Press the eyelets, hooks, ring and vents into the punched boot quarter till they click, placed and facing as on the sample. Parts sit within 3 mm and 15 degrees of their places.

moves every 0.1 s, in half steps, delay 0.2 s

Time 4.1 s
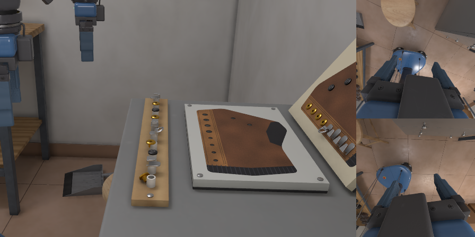C523 R432567404500600500524500403094e361532430 L444567503500600500525500403094e368521525

hold
R500494500 L500494500
R500480500e500482500 L500480500e500482500
R500464500e500464500 L500466500e500464500
R500460500e498456501 L500460500e500456500
R498468501e498464501 L498468501e498464501
R498482501e498480501 L498482501e498480501
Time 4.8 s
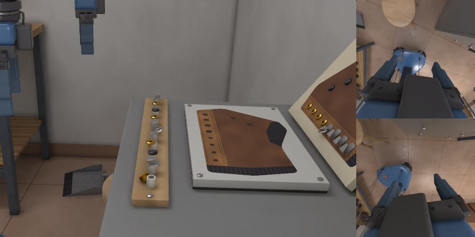C523 R433561404500600500524500403094e361526430 L444561503500600500525500403094e368515525

hold
hold
hold
hold
hold
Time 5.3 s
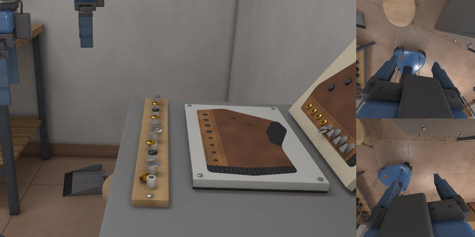C523 R432558404500600500524500403094e361523430 L444558503500600500525500403094e368512525

B501497500
B503490500
B507480500
B510470500
B513461500
